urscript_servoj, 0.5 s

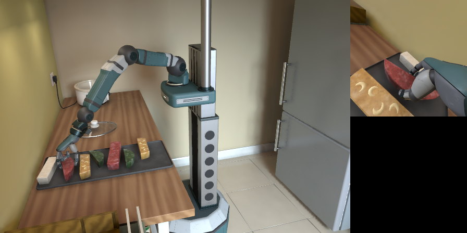R joints -30 65 73 3 23, 669 381 35, -5 24 -97, 98 21 0, 25, tips 15 22 124, 15 81 125, 6 44 63. Torso joints 726. Base. Camera 437 1579 711, -20 -90 -38, -97 24 -4
servoj([-0.5216, 1.1297, 1.2726, 0.0523, 0.3953])
rq_move(189)
set_thumb([0.015, 0.022, 0.124])
set_index([0.015, 0.081, 0.125])
set_middle([0.006, 0.044, 0.063])
set_torso([0.726])
set_base([0.000, 0.000, 0.0000])

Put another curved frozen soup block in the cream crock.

servoj([-0.5168, 0.9861, 1.3367, 0.1572, 0.2338])
rq_move(229)
set_thumb([0.017, 0.047, 0.117])
set_index([0.018, 0.055, 0.120])
set_middle([0.006, 0.045, 0.063])
